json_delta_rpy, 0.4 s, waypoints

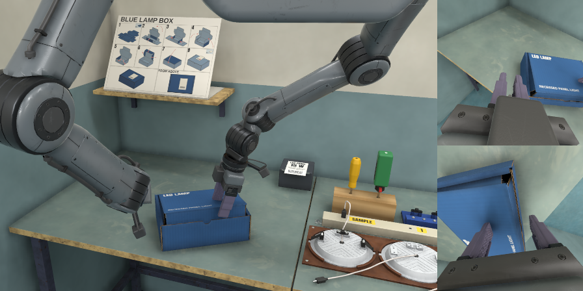R 349 81 123, 8 26 -96, -98 -13 -11, 71. L 288 316 188, 85 10 -52, 11 -99 -1, 16. Base. Camera -646 167 687, 93 -7 -36, -7 -100 1

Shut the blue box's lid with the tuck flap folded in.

{"right": {"position": {"x": -2.4, "y": -0.4, "z": -24.5}, "rotation": {"roll": -1.3, "pitch": 6.3, "yaw": -0.6}}, "left": {"position": {"x": -0.4, "y": 0.0, "z": 0.0}}, "base": {"forward": 0.1, "left": 0.0, "turn_left": 0.0}}
